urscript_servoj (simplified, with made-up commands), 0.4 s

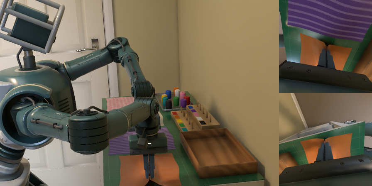R joints 102 60 -104 122 -87 83 -25, 379 -234 38, 0 0 -100, -100 5 0, 2. L joints 110 6 -112 98 109 -69 -9, 391 -33 38, 0 0 -100, 100 -5 0, 2. Torso joints 253. Base. Camera 254 -1339 582, 10 96 -25, 99 -11 -6
right: servoj([1.7768, 1.0458, -1.8158, 2.1370, -1.5187, 1.4561, -0.4439])
right: rq_move(249)
left: servoj([1.9273, 0.1121, -1.9596, 1.7079, 1.9032, -1.1994, -0.1547])
left: rq_move(249)
set_torso([0.253])
set_base([0.000, 0.000, 0.0000])

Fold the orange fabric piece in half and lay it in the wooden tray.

right: servoj([1.8647, 1.0456, -1.7880, 2.1269, -1.4260, 1.5235, -0.4570])
right: rq_move(246)
left: servoj([1.9952, 0.1263, -1.9199, 1.6994, 1.9781, -1.2536, -0.1851])
left: rq_move(245)
set_base([0.000, 0.000, -0.0001])
